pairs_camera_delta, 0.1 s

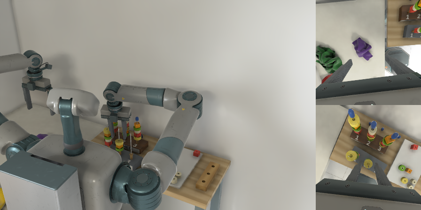R -184 144 1686, 2 77 63, 98 10 -16, 48. L -563 21 1720, -1 87 48, 92 20 -35, 128. Base. Camera 1090, 1 -87 -49

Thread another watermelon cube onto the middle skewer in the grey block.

R: position x=+12 y=-53 z=-27 rotation rx=-0.1 ry=+0.9 rz=+0.4 | L: position x=+0 y=+0 z=-1 | base forward=+0 left=+0 turn_left=+0.0
